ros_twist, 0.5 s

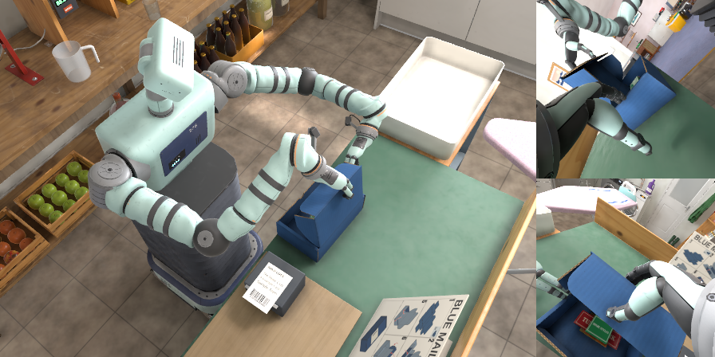R 545 124 197, -10 30 -95, 99 6 -9, 49, tips 13 8 104, 18 70 106, 3 70 105. L 516 271 64, 18 -42 -89, -9 90 -44, 81, tips 13 10 103, 18 -85 105, 3 -89 105. Base. Camera 842 -472 1175, -38 43 -82, 80 60 -6

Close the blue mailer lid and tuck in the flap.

right_twist: {linear: {x: -0.080, y: 0.010, z: -0.080}, angular: {x: -0.21, y: -0.50, z: 0.14}}
right_gripper: {position: 0.037}
right_thumb: {thumb_x: 0.000, thumb_y: 0.000, thumb_z: 0.000}
right_index: {index_x: 0.000, index_y: 0.000, index_z: 0.000}
right_middle: {middle_x: 0.000, middle_y: 0.000, middle_z: 0.000}
left_twist: {linear: {x: 0.000, y: 0.000, z: 0.000}, angular: {x: 0.00, y: 0.00, z: 0.00}}
left_gripper: {position: 0.070}
left_thumb: {thumb_x: 0.000, thumb_y: 0.000, thumb_z: 0.000}
left_index: {index_x: 0.000, index_y: 0.000, index_z: 0.000}
left_middle: {middle_x: 0.000, middle_y: 0.000, middle_z: 0.000}
cmd_vel: {linear: {x: 0.000, y: 0.000}, angular: {z: 0.000}}
